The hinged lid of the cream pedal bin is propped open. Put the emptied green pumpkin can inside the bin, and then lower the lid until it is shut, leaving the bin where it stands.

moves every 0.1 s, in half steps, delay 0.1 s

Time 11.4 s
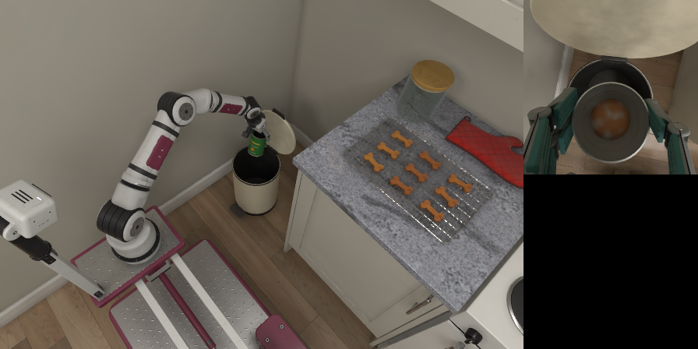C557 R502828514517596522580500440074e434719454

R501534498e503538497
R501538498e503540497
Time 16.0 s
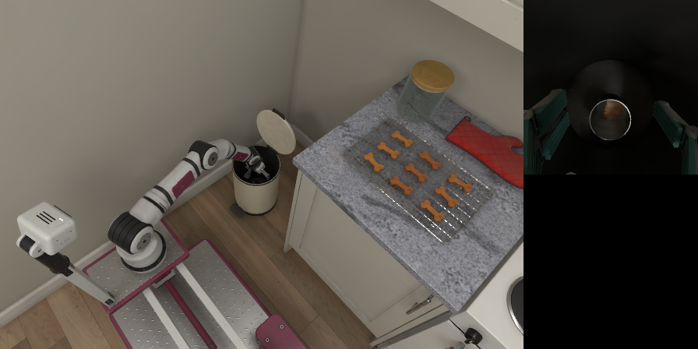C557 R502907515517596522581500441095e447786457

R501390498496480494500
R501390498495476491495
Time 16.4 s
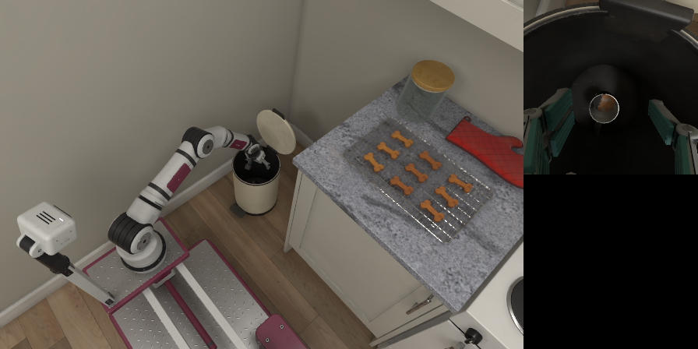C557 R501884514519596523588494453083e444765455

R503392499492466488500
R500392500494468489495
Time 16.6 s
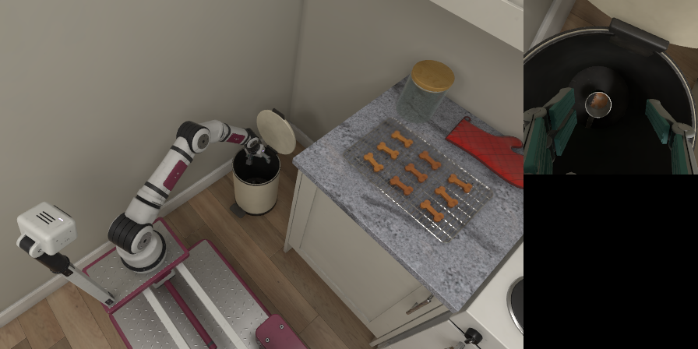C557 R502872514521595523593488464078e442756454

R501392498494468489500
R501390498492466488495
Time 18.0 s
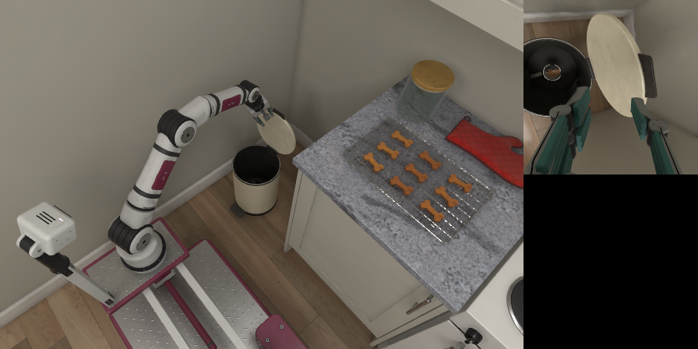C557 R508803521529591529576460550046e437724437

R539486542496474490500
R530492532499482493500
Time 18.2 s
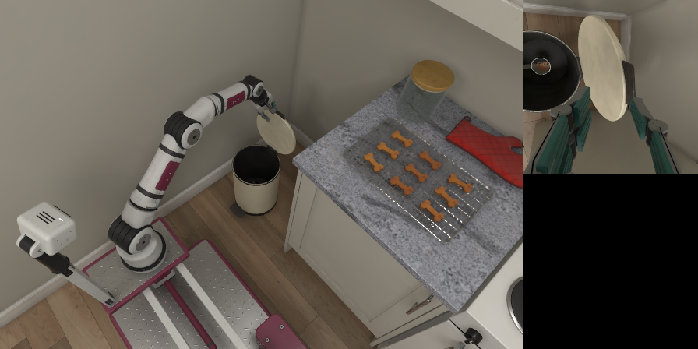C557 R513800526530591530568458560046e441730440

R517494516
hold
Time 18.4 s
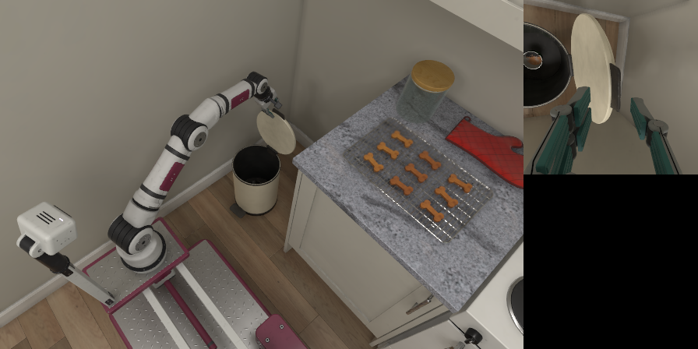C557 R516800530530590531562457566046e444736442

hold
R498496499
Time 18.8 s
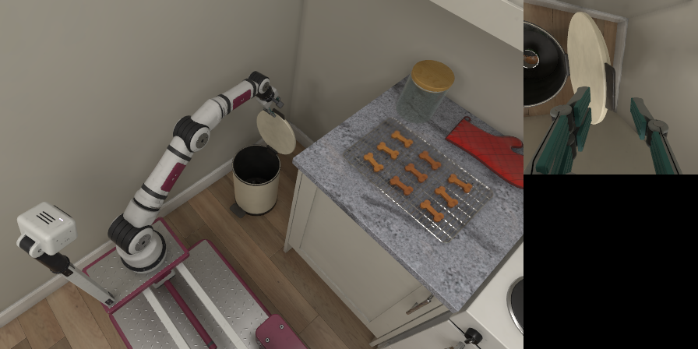C557 R517800530530590532561456566046e445737442

R510524508500500500493
R513536512
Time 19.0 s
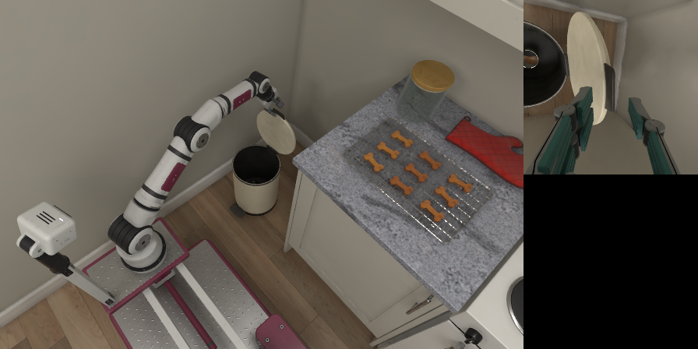C557 R518801531530590532561456566041e445739443

R514536514503498499497
R512532513
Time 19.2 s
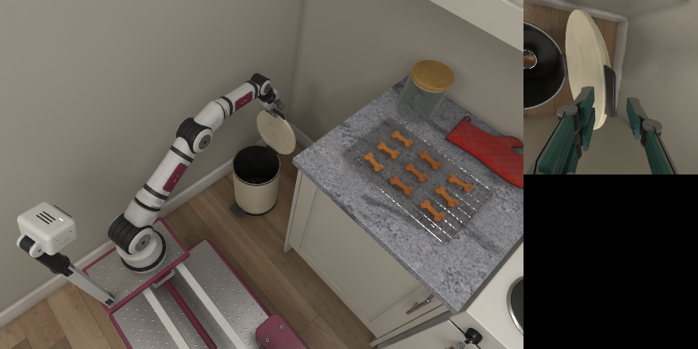C557 R519805532530590531561457566037e447743444

R510524508500500500500
R505512504
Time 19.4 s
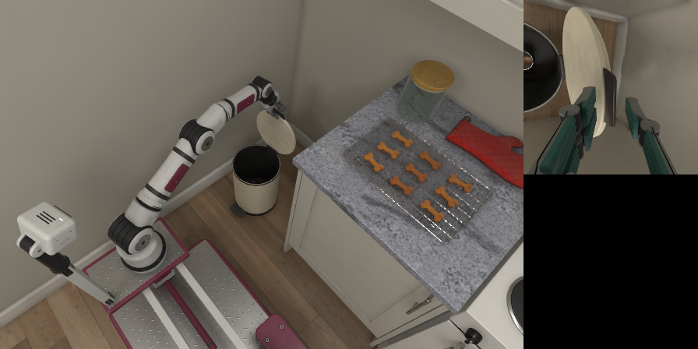C557 R520809534530590532561456566034e448746445

hold
hold
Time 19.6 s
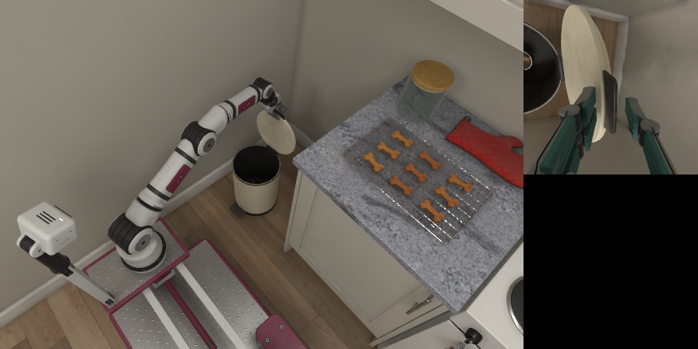C557 R521811535530590532561457566034e449749446

R501496498500500500466
hold
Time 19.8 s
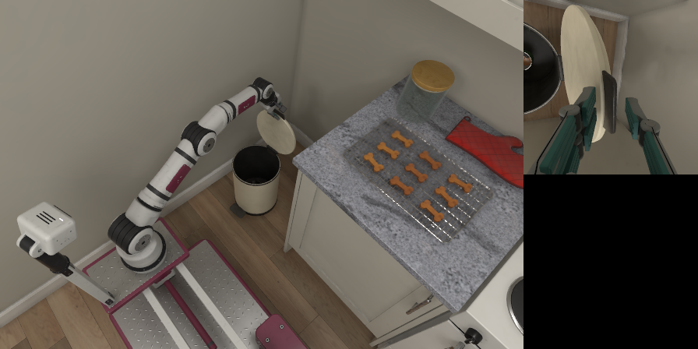C557 R521811535530590532561456566034e449749446

hold
hold
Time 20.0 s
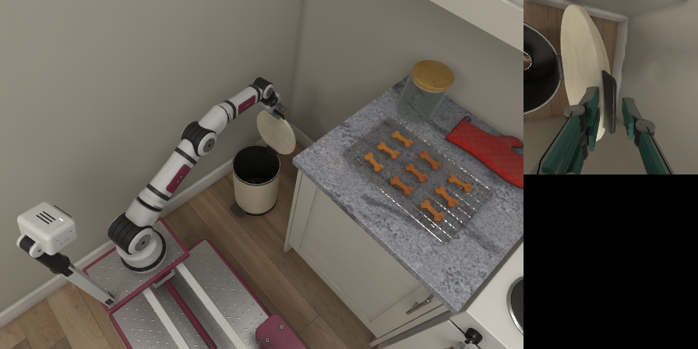C557 R521811535530590532561457566017e449749446

hold
R500496500
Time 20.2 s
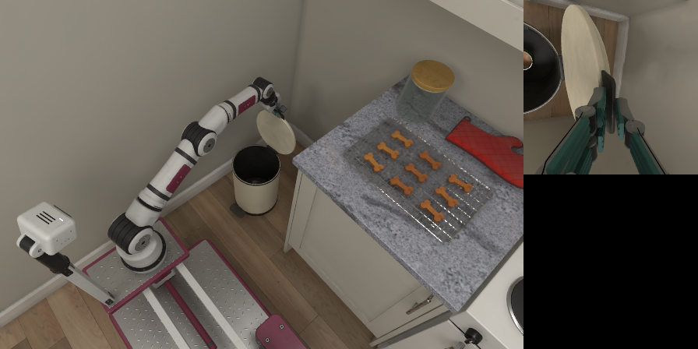C557 R521811535529590531561457566011e449749446

hold
hold
R490496487503500497500
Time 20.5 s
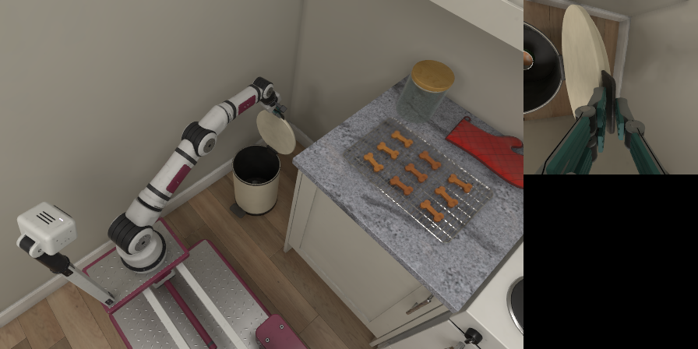C557 R521811535529590531561457566011e449750447

R476494473506500496500
R460496456506500496500
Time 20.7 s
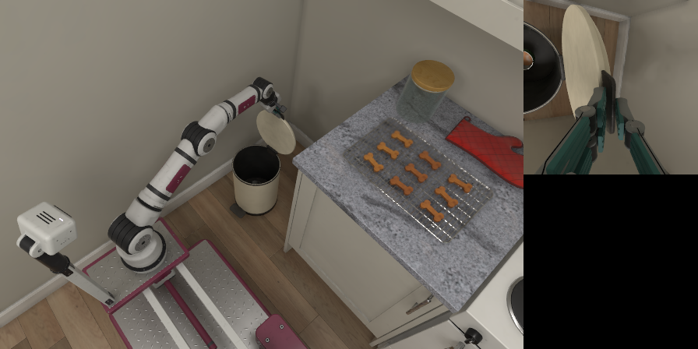C557 R520811534530590532561457566010e448747446

R449500445506500496500
R440510435507500494500
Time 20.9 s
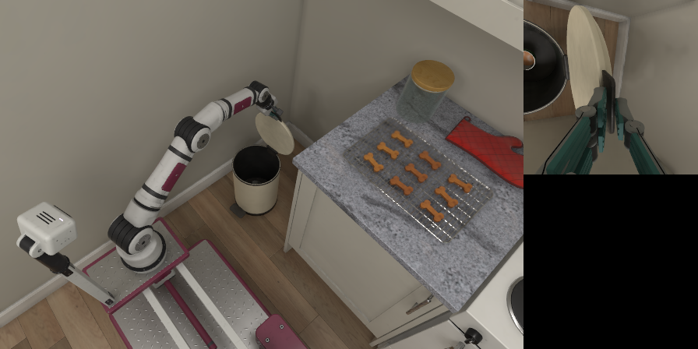C557 R516811529531589533560454565009e444736442

R434518428507500494500
R433528425506500496500
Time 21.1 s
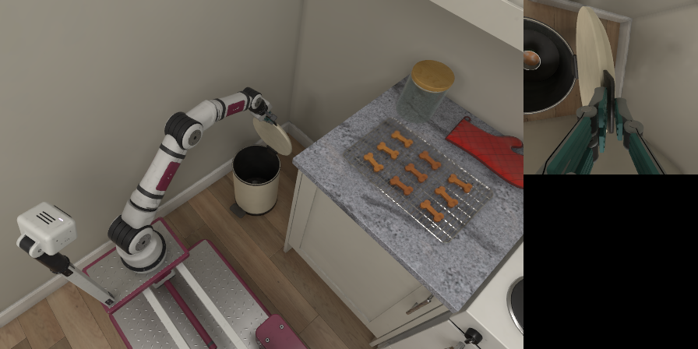C557 R510812523533587536559451564008e439726437

R436536429506500496510
R440544435505500493509
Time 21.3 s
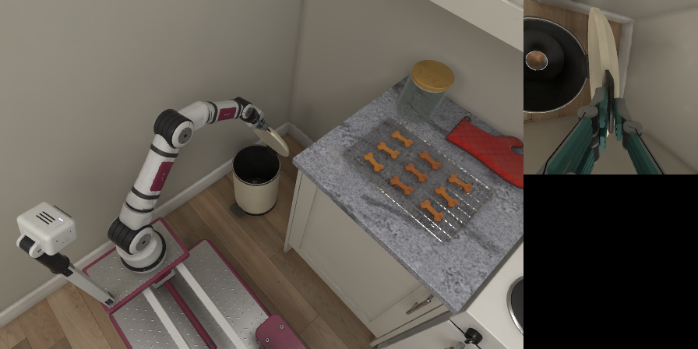C557 R503814515535585538558448563007e434718432

R443548438505500493512
R448552442506500496500
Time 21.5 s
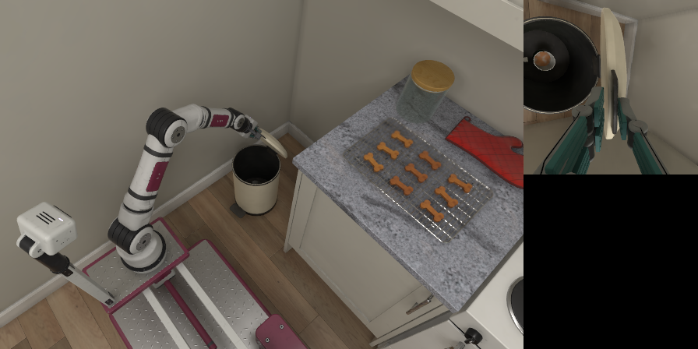C557 R496820508537584540557445562016e429714429

R451558446506500496511
R456566450507500494500
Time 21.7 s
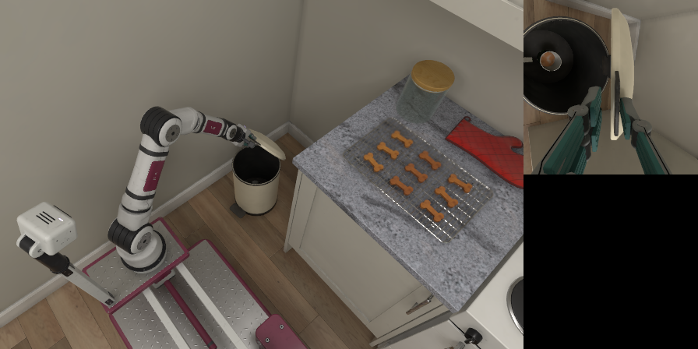C557 R490826501539582542555443560021e427712429

R459572457507500494510
R466578460505500493500e506534537
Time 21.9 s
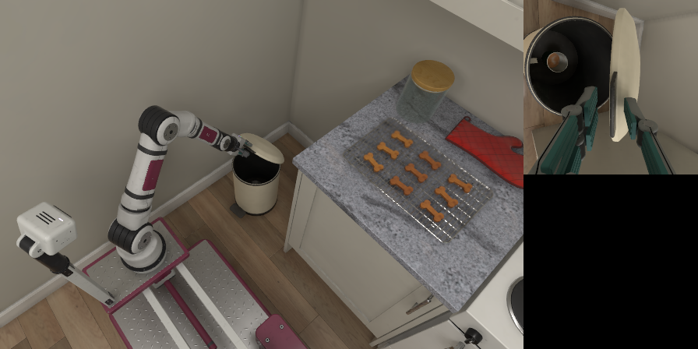C557 R485833496541580545554440559031e425713431

R472580467505500493510
R477580476507500494500
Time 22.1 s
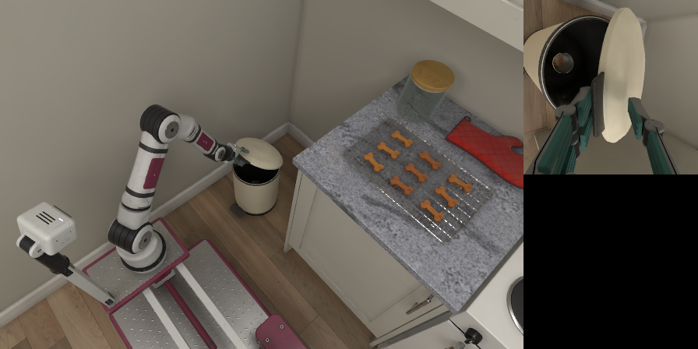C557 R482840493542578546553438558040e426716435

R482580482506500496509
R487570488506500496500
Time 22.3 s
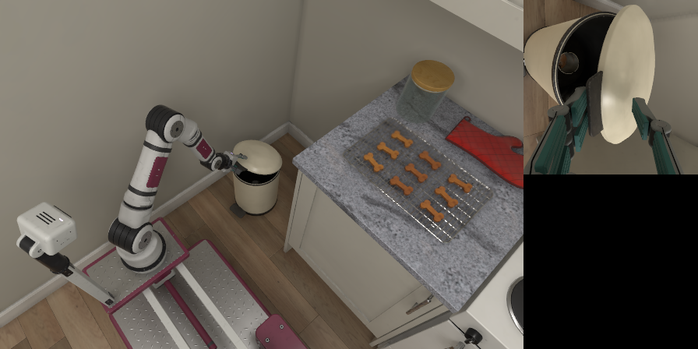C557 R479851489545576548551435556050e428722440

R493562491504500495506
R497548497503500497500e516552530
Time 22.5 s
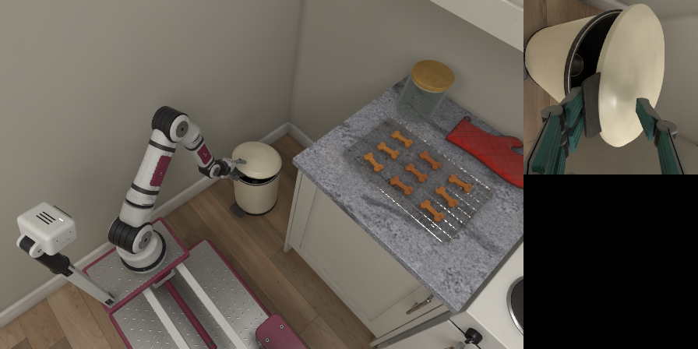C557 R477860487546574549550433554058e430729445

R501538498503500497505e518542520
R502530501503500497500
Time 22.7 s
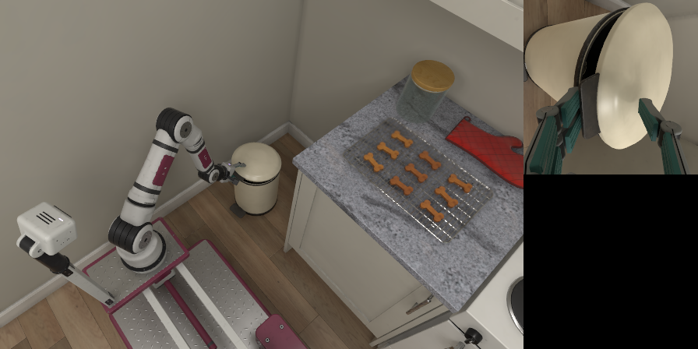C557 R477866487547573550549431554064e431735449

R502526501503500499504
R502518501
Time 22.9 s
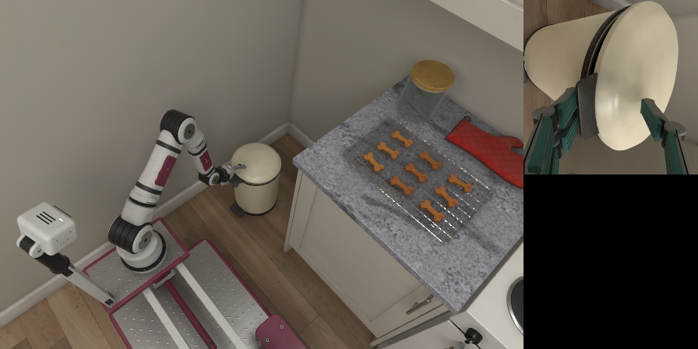C557 R477870487548572551549430553070e433739451

R502514501501500498500
R502508501
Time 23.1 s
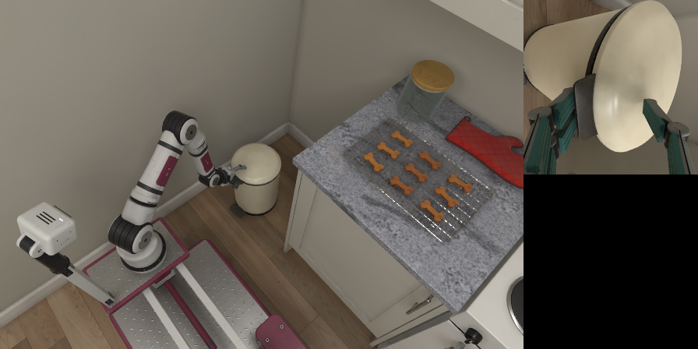C557 R477872487548571552549430552074e434742452

hold
hold
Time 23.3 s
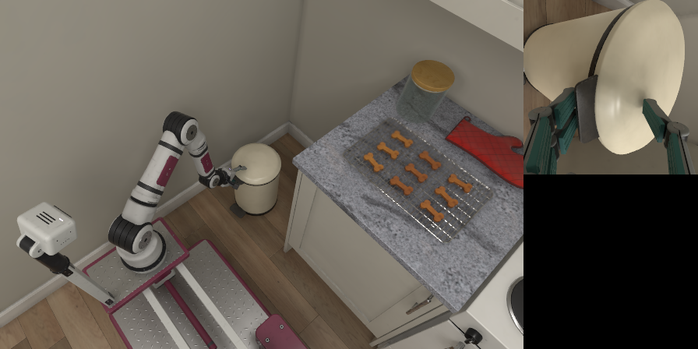C557 R477874487548571552548429552073e433743453

R486484486493500506503
R476468473486500514506
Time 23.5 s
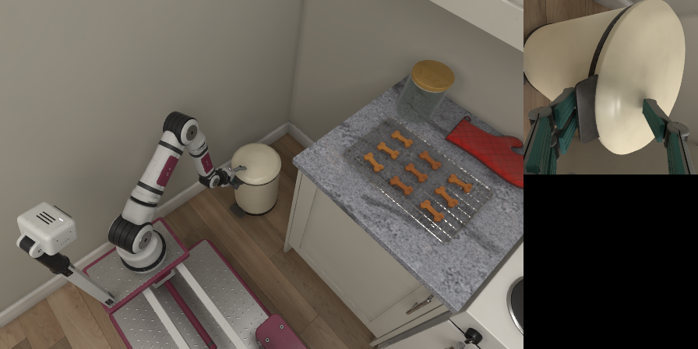C557 R477874487548571552548429552073e433744453

R479452476481500520500
R487442484476500523500
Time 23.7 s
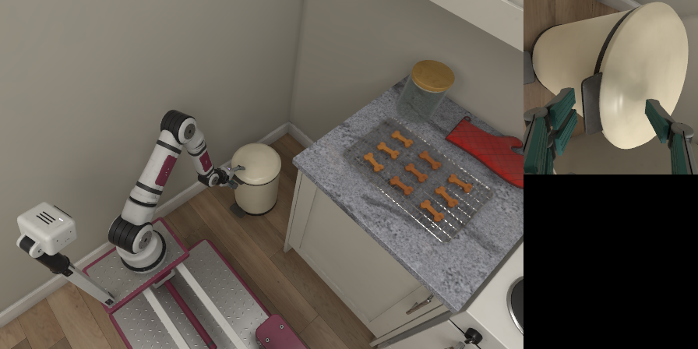C557 R475871485545576548551434556079e432738450

R494434493473500524503
R502434501475500524504
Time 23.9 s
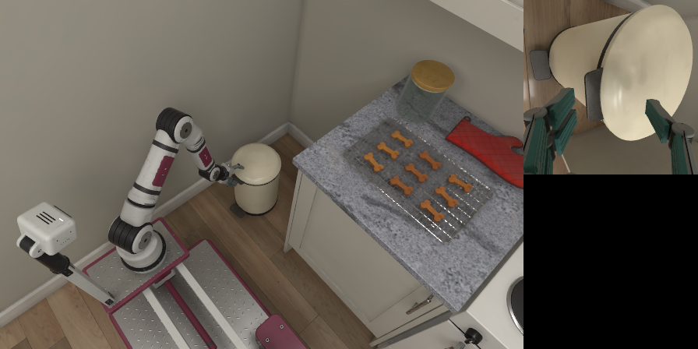C557 R473865483538583541556444561079e431729445

R506442502479500520500
R504458500485500516500
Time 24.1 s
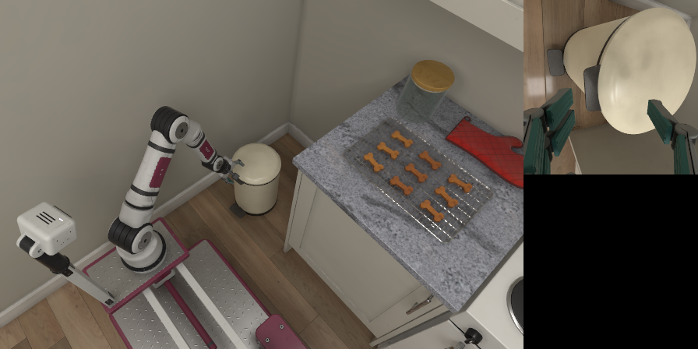C557 R473858483531589533560455566083e430722439

R502476501492500510500
hold
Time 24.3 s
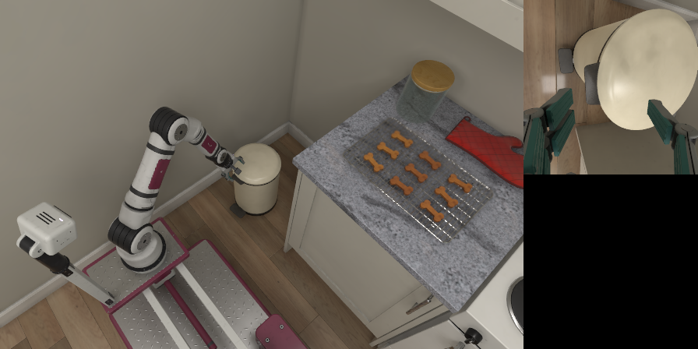C557 R473854483525593527563463568083e431719435

R498496499
hold
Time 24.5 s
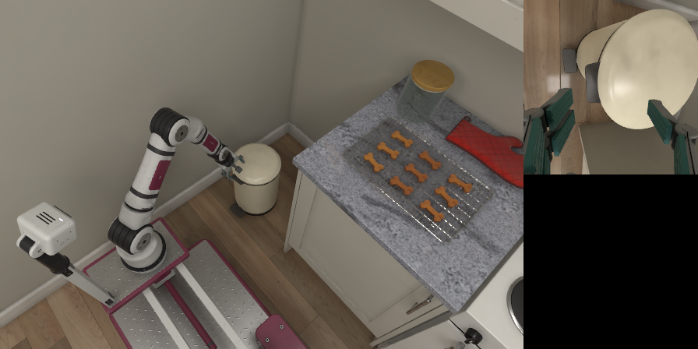C557 R474853483524594526563465569083e432719434

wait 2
R500498500
hold
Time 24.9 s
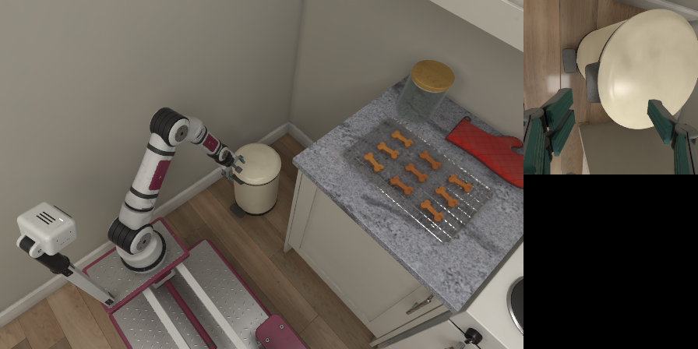C557 R474853483524593526563464569083e432719434

R500498500
hold
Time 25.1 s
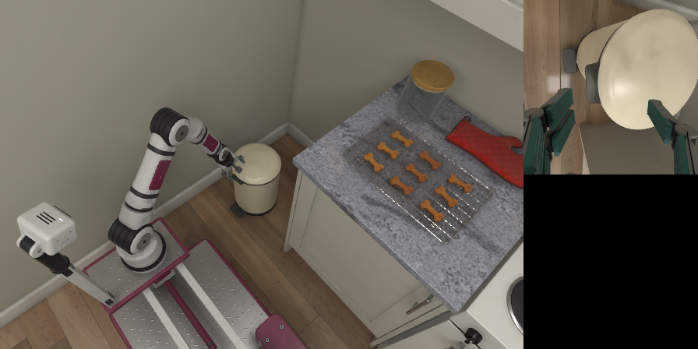C557 R474853483524593526563464569083e432719434

hold
hold
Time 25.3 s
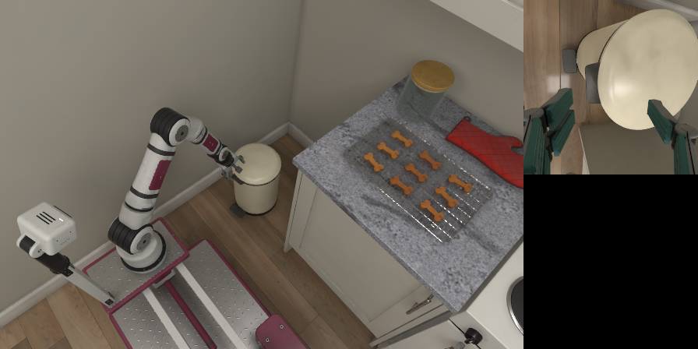C557 R474853483524593526563464569083e432719434

hold
hold
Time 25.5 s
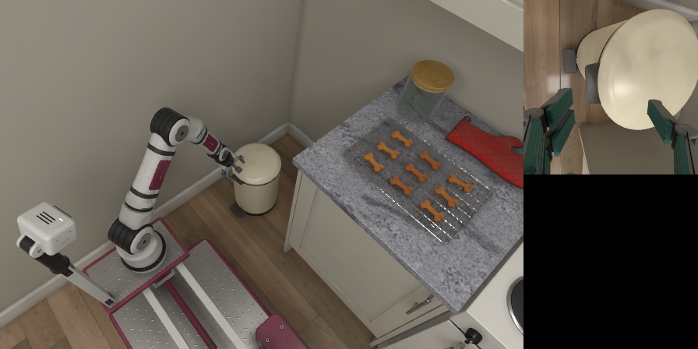C557 R474853483524593526563464569083e432719434

hold
hold
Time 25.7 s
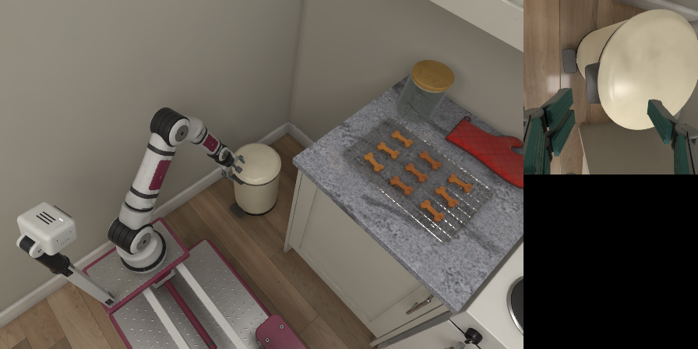C557 R474853483524593526563464569083e432719434

done
